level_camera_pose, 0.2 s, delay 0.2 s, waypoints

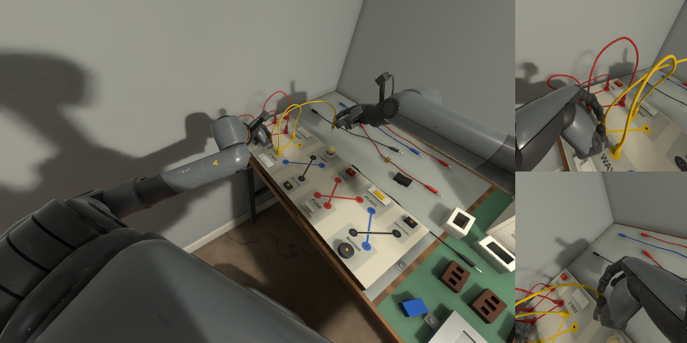R 241 412 515, -79 60 10, 39 37 84, 0, tips 17 34 108, 25 55 109, 6 45 63, -14 43 57. L 34 461 485, 65 76 9, 26 -10 -96, 0, tips 17 -35 108, 25 -56 108, 6 -45 63, -14 -43 56. Base. Head 28 52. Camera 1332, -1 79 61, 100 2 0
R560603379421560510539537584000t500500500i500500500m500500500r500500500 L509615371565576509526490404000t500500500i500500500m500500500r500500500 B500500500 E500500

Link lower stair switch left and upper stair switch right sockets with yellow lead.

R560603379421561510540538583001t501504498i500495497r500500499 L509616371567574509526489404001t503488494i499511494r500502501 B500500501 E499500
